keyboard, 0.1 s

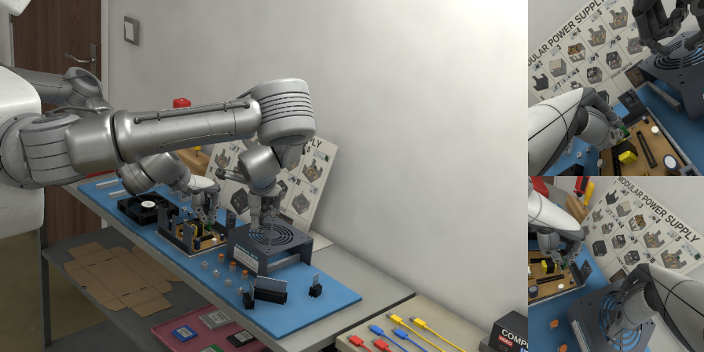R 60 811 1537, 0 100 0, 32 0 95, 9, tips 17 33 123, 18 69 123, 7 47 80, -11 43 71. L -70 865 1645, 12 99 9, -72 15 -67, 0, tips 18 -45 133, 24 -60 137, 7 -59 135, -11 -47 60. Base. Camera 922, 4 41 91, 100 -9 0

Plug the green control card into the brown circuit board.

R> x1
